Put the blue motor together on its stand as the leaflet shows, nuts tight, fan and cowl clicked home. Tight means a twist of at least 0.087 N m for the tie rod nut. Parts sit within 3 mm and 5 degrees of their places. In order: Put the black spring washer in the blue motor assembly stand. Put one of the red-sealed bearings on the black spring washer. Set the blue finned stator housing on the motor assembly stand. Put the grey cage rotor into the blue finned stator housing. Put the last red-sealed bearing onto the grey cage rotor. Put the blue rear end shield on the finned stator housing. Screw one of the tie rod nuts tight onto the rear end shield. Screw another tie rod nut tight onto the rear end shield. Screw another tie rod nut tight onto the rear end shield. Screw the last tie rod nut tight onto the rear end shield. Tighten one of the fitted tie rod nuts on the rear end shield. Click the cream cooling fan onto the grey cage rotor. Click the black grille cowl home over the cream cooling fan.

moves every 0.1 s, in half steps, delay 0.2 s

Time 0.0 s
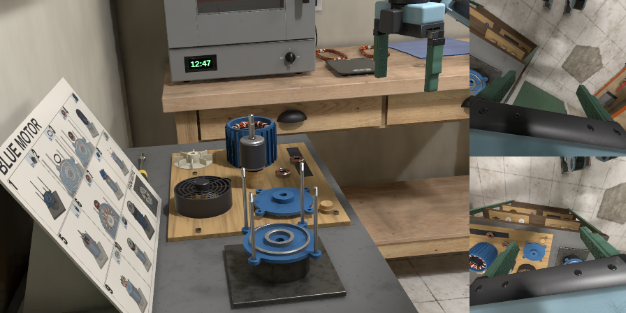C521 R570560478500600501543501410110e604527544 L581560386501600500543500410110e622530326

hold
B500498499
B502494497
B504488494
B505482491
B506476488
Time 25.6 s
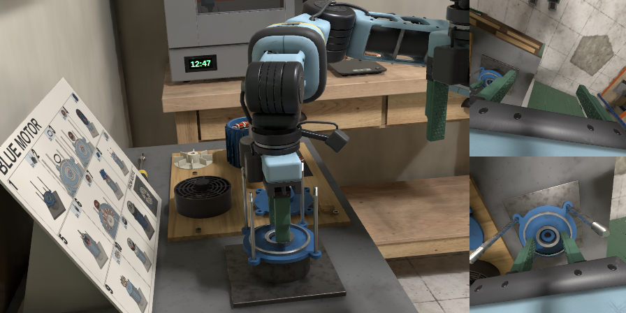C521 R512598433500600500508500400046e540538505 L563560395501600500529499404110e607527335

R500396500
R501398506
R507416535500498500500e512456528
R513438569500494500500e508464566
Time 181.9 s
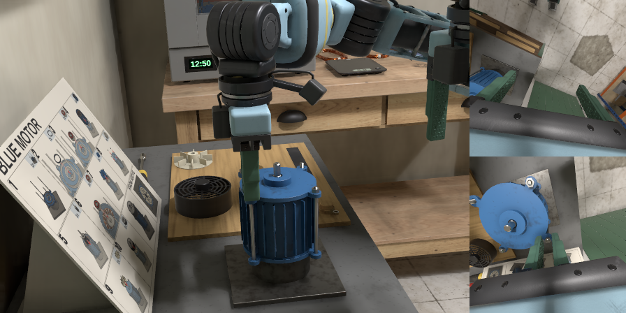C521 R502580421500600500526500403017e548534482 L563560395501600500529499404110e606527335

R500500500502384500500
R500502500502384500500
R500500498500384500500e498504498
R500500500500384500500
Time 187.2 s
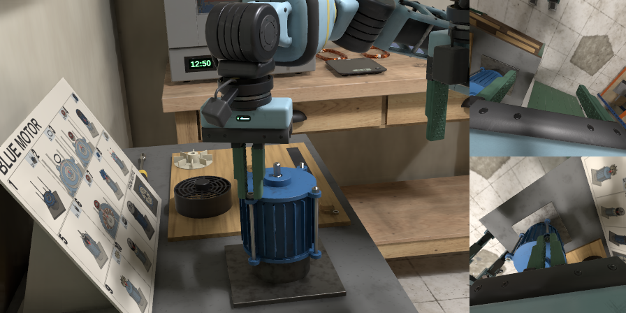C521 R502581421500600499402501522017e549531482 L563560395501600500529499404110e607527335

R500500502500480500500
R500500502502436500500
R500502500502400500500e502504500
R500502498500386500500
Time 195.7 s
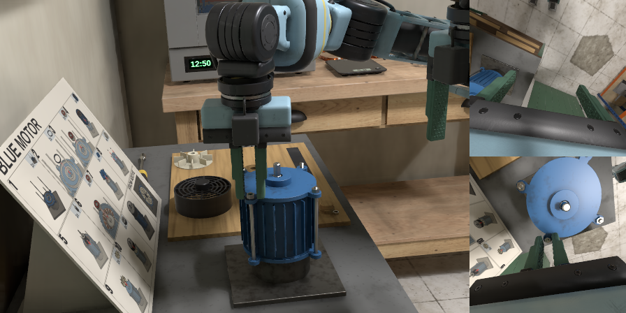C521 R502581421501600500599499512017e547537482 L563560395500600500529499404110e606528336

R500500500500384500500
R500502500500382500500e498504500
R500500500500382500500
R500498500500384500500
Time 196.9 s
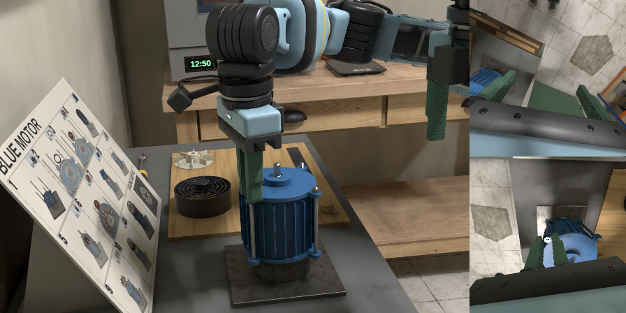C521 R502581421501600500468500595017e547538483 L563560395501600500529499404110e606527335

hold
R500500500500504500500
R500500500500538502500
R500500500500580502500
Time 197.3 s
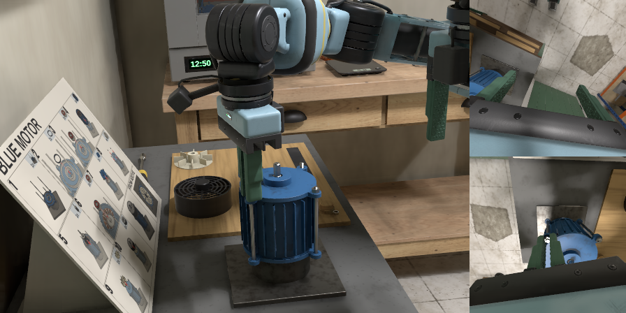C521 R502581421501600500469500595009e547538482 L563560395501600500529499404110e606527335

R500500500500604500500
R500500500500608500500e504492499
R500500500500610500500
R500500500500610500500
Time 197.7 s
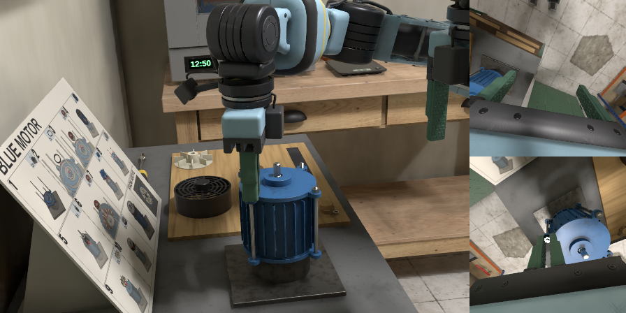C521 R502581421500600500537500593009e547537482 L563560395501600500529499404110e606527335

R500500502500610500500
R500498502500610500500e502492502
R500498502500610500500
R500498502500608500500
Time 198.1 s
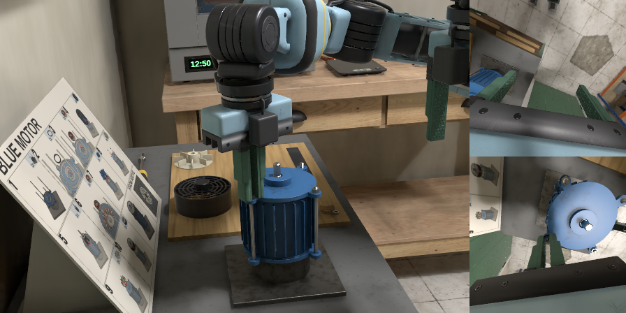C521 R502581421501600500593500536009e547536482 L563560395501600500529499404110e606527335

R500498502500608500500
R500498502500610500500e503492503
R502498502500610500500
R502498502500610500500
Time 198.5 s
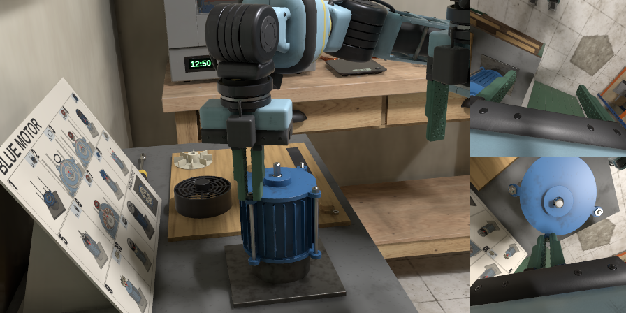C521 R502581421501600500590499457009e547536482 L563560395501600500529499404110e607527335

R502498502500610500500e504492499
R502498502500610500500
R502498502500608500500
R502498502500608500500
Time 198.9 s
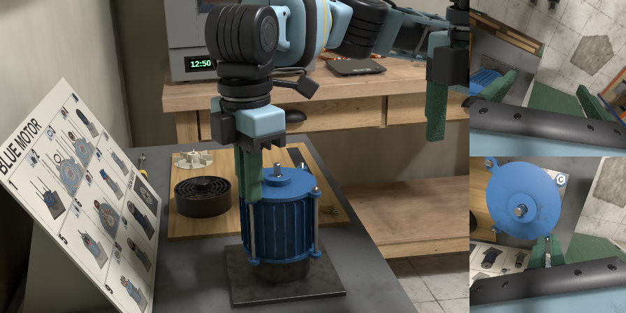C521 R502581421500600500529500404009e548534482 L563560395501600500529499404110e606528335

R502498502500610500500e504490499
R504498499500608500500
R504498499500586500500
R502498500498560500500
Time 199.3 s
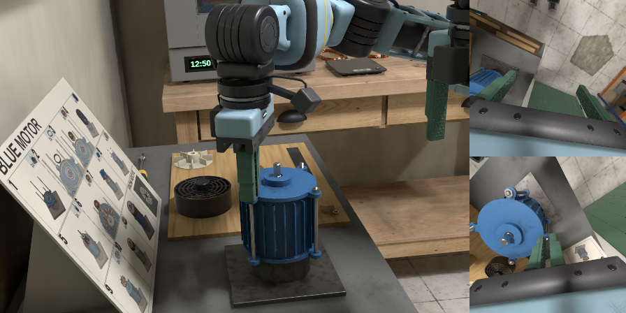C521 R502581421500600500451500413009e548533482 L563560395501600500529499404110e606527335

R502498500498546500500
R502498500500542500500
R502498500500528500500
hold
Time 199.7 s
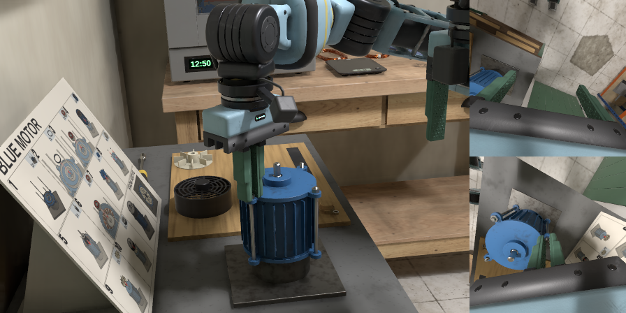C521 R502581421500600500421500438009e548533482 L563560395501600500529499404110e606527335

hold
R502498500500500500514
R502498500500500500507
hold
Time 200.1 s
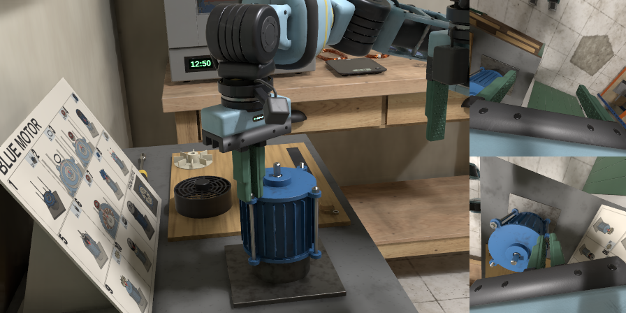C521 R502581421500600500418500442018e548533482 L563560395501600500529499404110e606527335

hold
hold
hold
hold
R500474502500500500505
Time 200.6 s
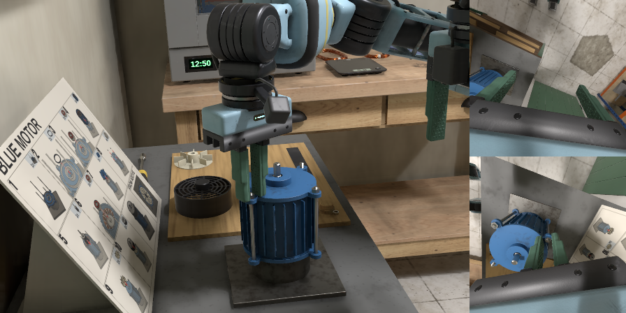C521 R502581421500600500418500442016e548533482 L563560395501600500529499404110e606527335

R505446505e513470495
R520428524
R537432547500498500500
R547454566500496498500
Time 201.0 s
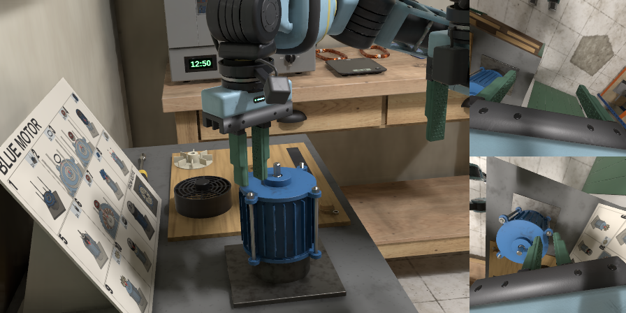C521 R504572423500600500418500442021e549527485 L563560395501600500529500404110e606528335

R554480572500496498500
R559502575500496498500e497468613
R564516578500496498500
R565530582500496498500
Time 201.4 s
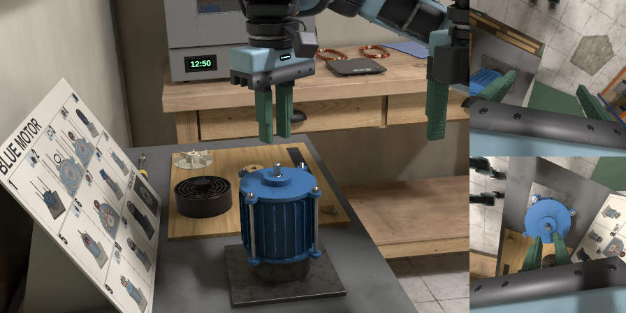C521 R515566438500600500420500440021e548518508 L563560395501600500529499404110e606527335

R562542581500496500500
R557552576502496500500
R554562572502496498500
R551570567e508524574
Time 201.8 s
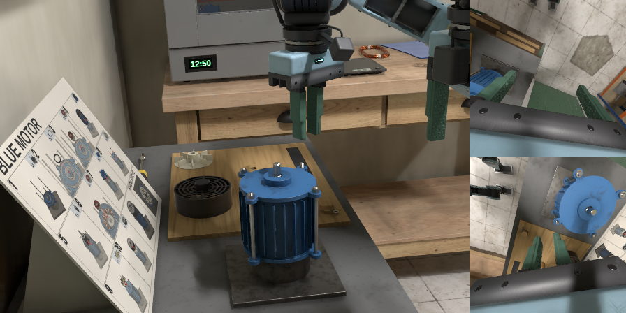C521 R528574456499600500422499437021e548518530 L563560395501600500529499404110e606527335

R547578559500496498500e507526564
R539584551e505530550
R531590542
R522588528500498500500
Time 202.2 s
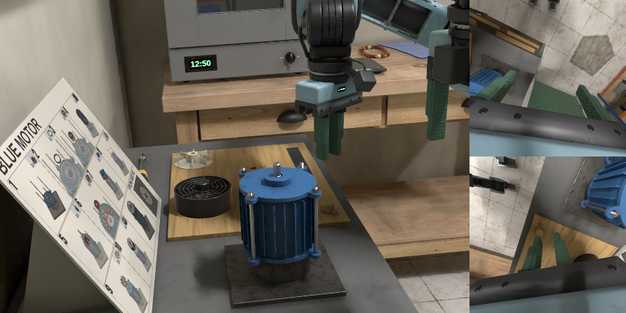C521 R538591469500600500423500436021e549524544 L563560395500600500529499404110e607527335

R514580516
R506564507
R501546504
R500526502
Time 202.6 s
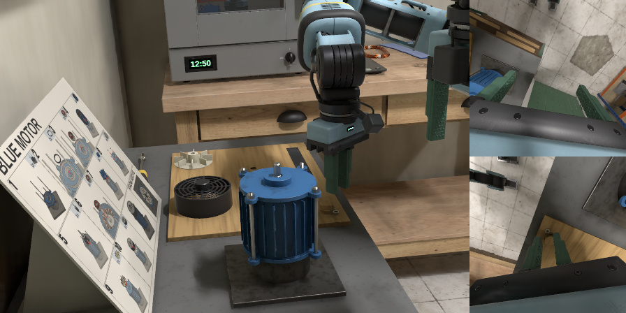C521 R541608473500600500424500435021e548532547 L563560395501600500529499404110e606527335

R500510500
hold
hold
R500514498500494500500e497502495
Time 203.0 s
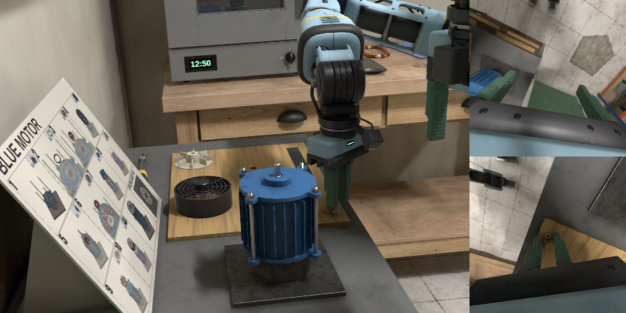C521 R541611473500600500424500435021e547534547 L563560395501600500529499404110e606527335

R502528498500490500500e494506491
R502530500500492500500
R500524500500496500500
R500514500
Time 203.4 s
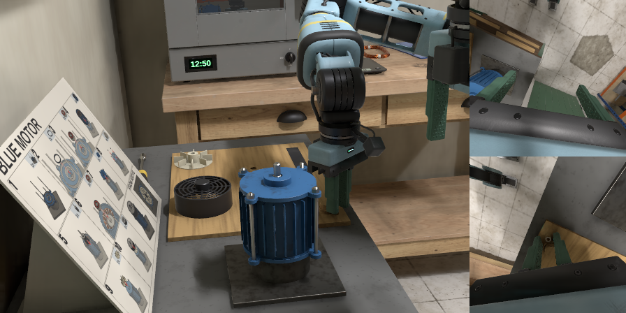C521 R542616473500600499427500431021e546535545 L563560395501600500529499404110e607527335

hold
R500504500
hold
R500504500500500500486
R500502500
R500498500
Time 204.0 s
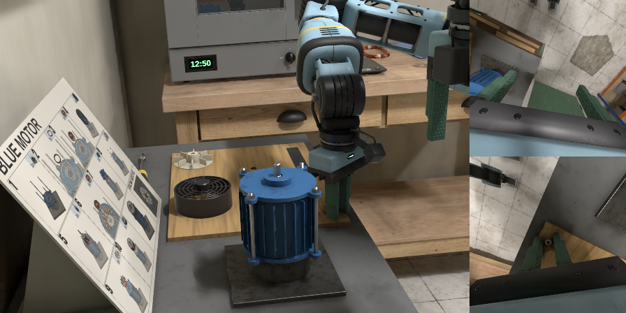C521 R542617473500600500428500431021e546536545 L563560395501600500529499404110e606527335

hold
hold
R500498500500500500497
hold
hold
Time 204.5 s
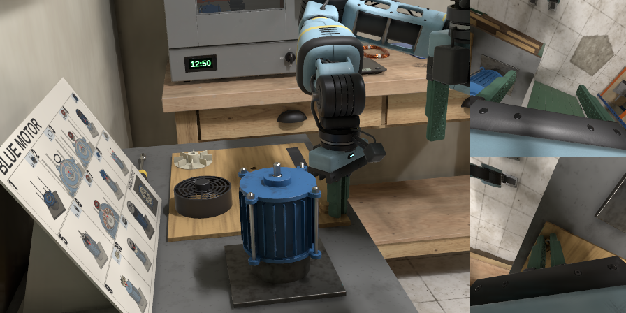C521 R542617473500600500428500431010e546536545 L563560395501600500529499404110e607527335

hold
R500476500
R500448498500496500500
R497420495500478500500
R492406491500454500500e516458501
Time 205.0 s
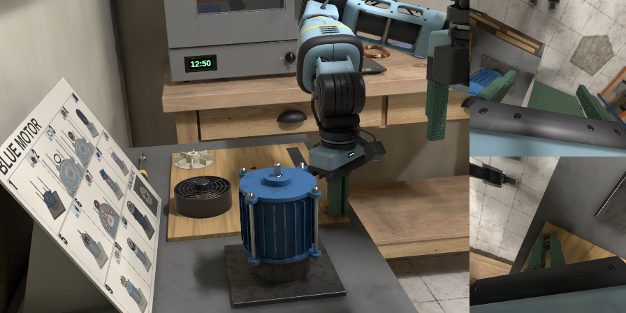C521 R542613473500600500428500431010e547534546 L563560395501600500529499404110e607527335

R488414484500424500500
R488432480502404500500
R485448479502396500500
R485458477502394498500e493494477
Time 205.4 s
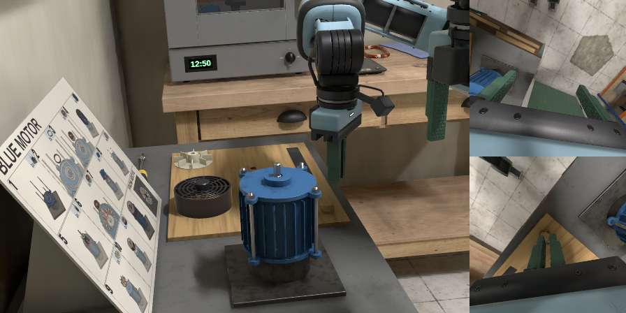C521 R540595471500600499463499407010e549528545 L563560395500600500529499404110e606527335

R485464477502392500500
R485468477500392500500
R485472479500394500500
R483474479502394500500e491502477
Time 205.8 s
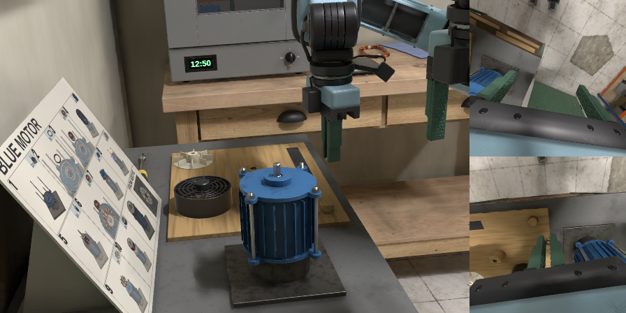C521 R537586466500600500541500409010e547528541 L563560395500600500529499404110e606527335

R485476479502394500500e493498475
R485478479500394500500e491506475
R485482479500394500500e491508475
R483482479500392500500
